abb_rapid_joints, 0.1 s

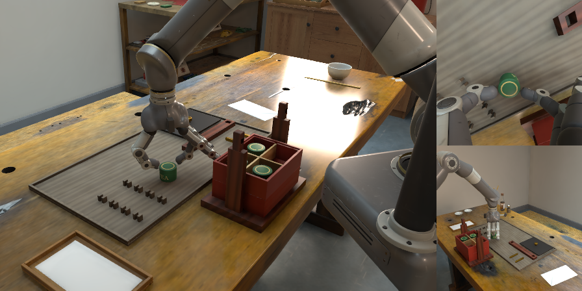R joints -44 40 3 95 -19 54 121, 463 413 48, 0 -4 -100, 8 -100 4, 42, tips 0 -34 158, 30 125 157, 0 31 161, -30 123 158. Torso joints 672. Base. Camera -400 562 567, 84 -27 -47, -29 -96 4
MoveAbsJ [-44.5,40.3,2.6,95.2,-18.7,53.7,120.8], vmax, fine, tool0;
g_MoveTo 41.6;
Set_thumb [0.0,-33.6,158.2];
Set_index [30.3,124.5,157.2];
Set_middle [0.0,31.3,160.6];
Set_ring [-30.3,123.4,158.2];
Set_torso [671.7];
Set_base [0.0,0.0,0.0];

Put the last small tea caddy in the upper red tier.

MoveAbsJ [-44.5,40.6,2.5,95.4,-18.5,53.1,120.9], vmax, fine, tool0;
g_MoveTo 41.3;
Set_thumb [0.0,-33.4,158.2];
Set_index [30.3,123.8,158.2];
Set_middle [0.0,31.2,160.7];
Set_ring [-30.3,125.0,156.7];
